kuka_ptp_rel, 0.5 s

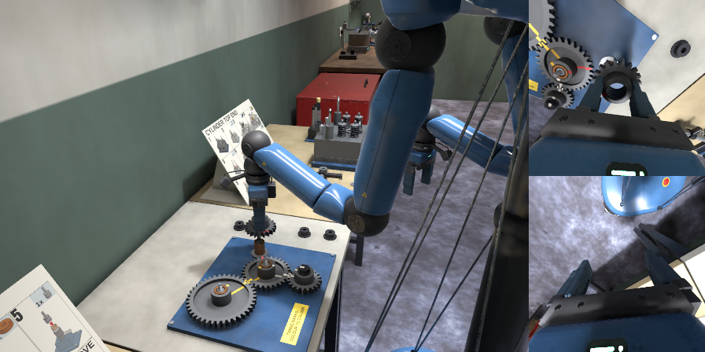R joints 0 -29 138 0 -109 0, 251 -214 108, 0 0 -100, 0 100 0, 94. L joints 11 2 112 0 -114 -142, 430 282 111, 0 0 -100, 76 -65 0, 48. Torso joints 756. Base. Camera -303 866 697, 70 -57 -43, -65 -76 -4

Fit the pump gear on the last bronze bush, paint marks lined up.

L: PTP_REL {A1 2.59, A2 -1.05, A3 1.11, A4 -0.36, A5 -0.23, A6 -14.07}
L: GRIP(26.5)
